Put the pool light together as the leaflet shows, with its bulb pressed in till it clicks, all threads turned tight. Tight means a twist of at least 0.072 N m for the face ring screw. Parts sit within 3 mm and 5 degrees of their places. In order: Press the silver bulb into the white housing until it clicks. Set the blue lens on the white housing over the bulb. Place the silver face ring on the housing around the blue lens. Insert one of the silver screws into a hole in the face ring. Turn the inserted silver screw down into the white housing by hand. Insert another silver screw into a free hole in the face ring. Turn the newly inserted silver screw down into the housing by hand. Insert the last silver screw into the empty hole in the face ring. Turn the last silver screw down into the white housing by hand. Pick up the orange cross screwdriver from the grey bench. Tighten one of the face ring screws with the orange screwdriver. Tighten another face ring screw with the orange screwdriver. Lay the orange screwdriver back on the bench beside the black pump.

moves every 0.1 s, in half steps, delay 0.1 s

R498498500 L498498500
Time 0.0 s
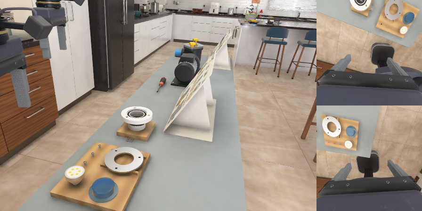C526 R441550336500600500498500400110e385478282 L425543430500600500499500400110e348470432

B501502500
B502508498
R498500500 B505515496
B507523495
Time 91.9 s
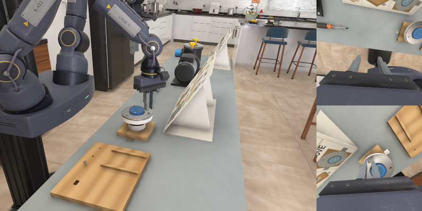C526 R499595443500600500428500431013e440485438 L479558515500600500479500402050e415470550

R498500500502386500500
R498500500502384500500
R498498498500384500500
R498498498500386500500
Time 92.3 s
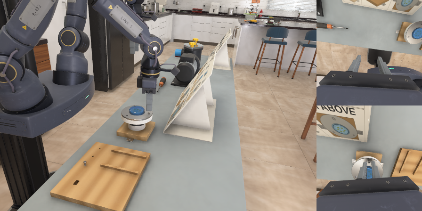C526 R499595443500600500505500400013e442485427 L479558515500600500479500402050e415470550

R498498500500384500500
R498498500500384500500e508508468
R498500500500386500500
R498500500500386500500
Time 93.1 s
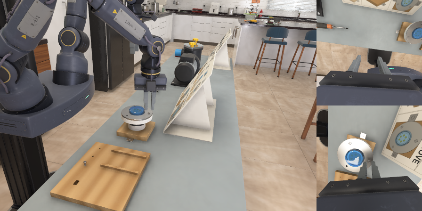C526 R499595443500600500598500521013e445489411 L479558515500600500479500402050e415470550

R498500500502384500500
R498500500502384500500
R498498498500384500500
R498498498500384498500
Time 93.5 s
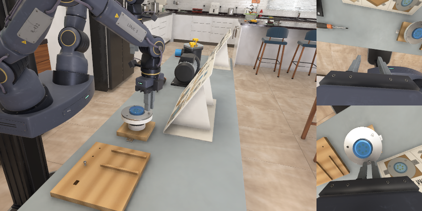C526 R499595443500600500547500588013e447493403 L479558515500600500479500402050e415470550

R498504500500384500500
R498510500500392500500
R498518500500432500500
R496524500502474500487
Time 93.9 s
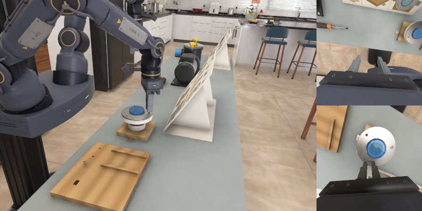C526 R499596443500600500470500595013e449498397 L479558515500600500479500402050e415470550

R498516500
R498504498
hold
R498500498
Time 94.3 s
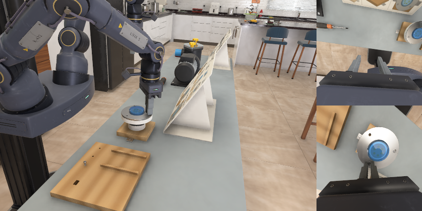C526 R499599443500600501465499594008e451500396 L479558515500600500479500402050e415470550

hold
R498500498498508500500
R498500498498548500500
R498500498500592500500
R498500498500610500500
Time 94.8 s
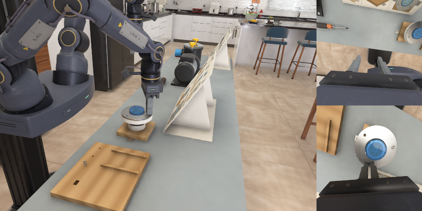C526 R499599443500600500489499599007e450499398 L479558515500600500479500402050e415470550

R498500498498616500500
R498500498498618500500
R498500498498618500500
R498500498498614500500
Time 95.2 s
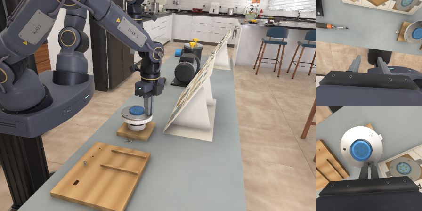C526 R499599443500600500569500572007e449494404 L479558515500600500479500402050e415470550

R498500498500614500500
R498500498500616500500
R498500498498614500500e492484546
R498500498498616500500
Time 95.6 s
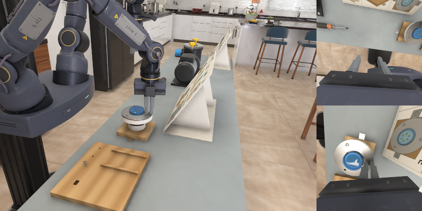C526 R499599443500600501600500506007e447491411 L479558515500600500479500402050e415470550

R498500498500618500500
R498500498500616500500
R498500498500616500500
R498500498498614500500
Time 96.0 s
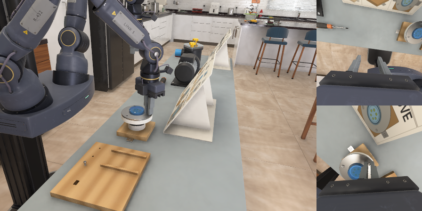C526 R499599443500600500561500421007e445488420 L479558515500600500479500402050e415470550

R498500498498616500500
R498498498500614500500
R498498498500616500500
R498498498500618500500
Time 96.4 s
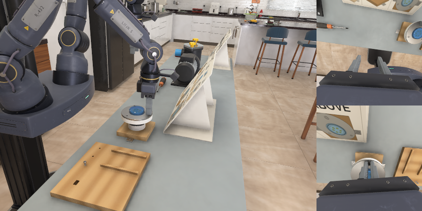C526 R499599443500600500479500402007e444487429 L479558515500600500479500402050e415470550

R498498498498616500500
R498498498498614500500
R498498498498616500500
R498498498500614500500e492512554
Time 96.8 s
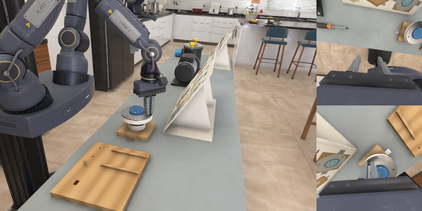C526 R499599443500600500412500453007e442487439 L479558515500600500479500402050e415470550

R498498498500614500500
R498498498498616500500
R498498498498618500500
R498498498498616500500
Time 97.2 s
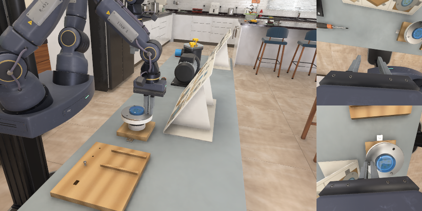C526 R499599443499600500407499536007e440489450 L479558515500600500479500402050e415470550

R498498498498616500500
R498498498500614500500
R498498498500608498500
R498498498498568500500
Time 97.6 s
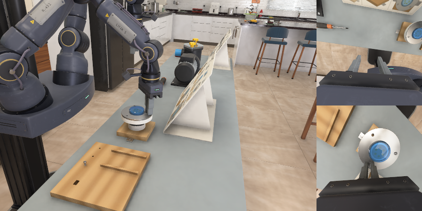C526 R499599443500600501466499594007e439494460 L479558515500600500479500402050e415470550

hold
hold
R498498498500500498500
hold
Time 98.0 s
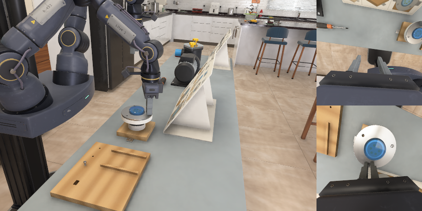C526 R499599443500600500486500599007e438496464 L479558515500600500479500402050e415470550

R498498498500500500500
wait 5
R498500498
hold
hold
R498500498500500500510
R498500498500500500506
hold
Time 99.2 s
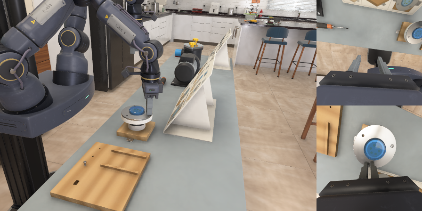C526 R499599443500600500486500599007e438496464 L479558515500600500479500402050e415470550

hold
R498492498
R498478498
R498474500500474500500
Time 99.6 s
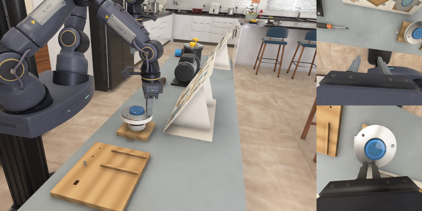C526 R499599443500600500486500599013e438496464 L479558515500600500479500402050e415470550

R498480500500428500500
R498490498500396500500
R498496498500386500500
R498498498502384500500
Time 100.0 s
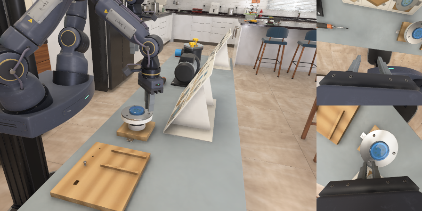C526 R499595443500600500444500583013e437491458 L479558515500600500479500402050e415470550

R498498498502384500500
R498498498500384500500e506486458
R498498500500386500500
R498500500500386500500
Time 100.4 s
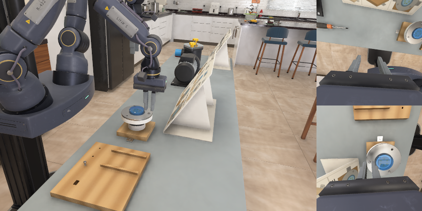C526 R499595443500600500401500510013e438487448 L479558515500600500479500402050e415470550

R498498498502386500500
R496498500502384500500
R498498500500386500500
R498500500500386500500
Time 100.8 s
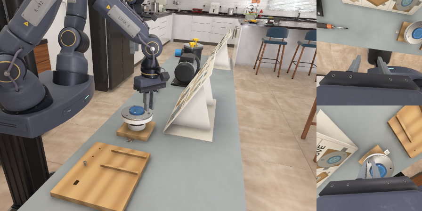C526 R499595443500600500428500431013e440485437 L479558515500600500479500402050e415470550

R498500500500386500500
R498498498500386500500
R498498498500386500500
R498498498500384500500
